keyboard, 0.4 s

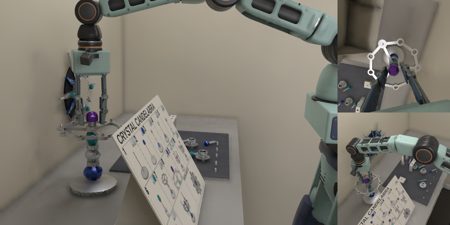R -207 257 1015, 0 100 0, -94 0 -33, 44. Base. Camera 1268, 1 23 97, 100 -2 0

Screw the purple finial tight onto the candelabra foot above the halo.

> x22
